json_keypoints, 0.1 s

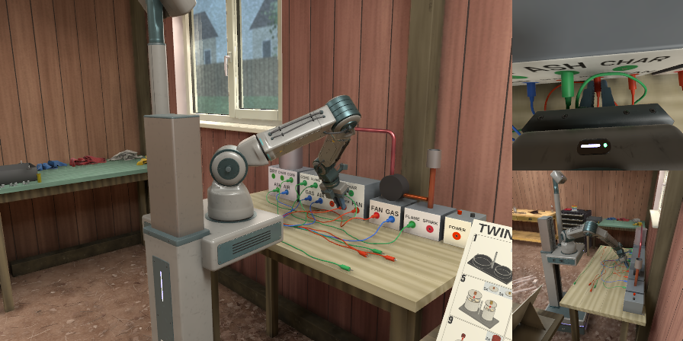R 644 -49 47, 50 -6 -87, -12 -99 1, 12. Base. Camera -766 -890 522, 71 67 -19, 68 -73 -2
{"arm": {"points": [584.0, -41.6, 151.3, 645.4, -33.4, 47.3, 641.6, -65.2, 47.5]}, "base": [0.0, 0.0, 0.000]}

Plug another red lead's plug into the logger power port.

{"arm": {"points": [582.8, -40.0, 152.3, 645.0, -24.1, 48.2, 639.6, -70.8, 48.4]}, "base": [-0.3, 0.0, 0.000]}
